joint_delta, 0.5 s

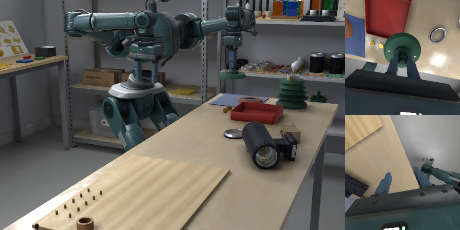R joints 131 67 -124 94 -75 94 103, 444 -409 988, 0 0 -100, -99 -17 0, 61. L joints 102 16 -87 81 101 -97 -92, 486 30 992, 1 0 -100, 38 -93 1, 23. Torso joints 314. Base. Camera 1691 -1503 1311, -69 67 -27, 70 71 -1

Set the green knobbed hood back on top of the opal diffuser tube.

R499500500501499499501500 L497670497560489483389479 T501 B500500500
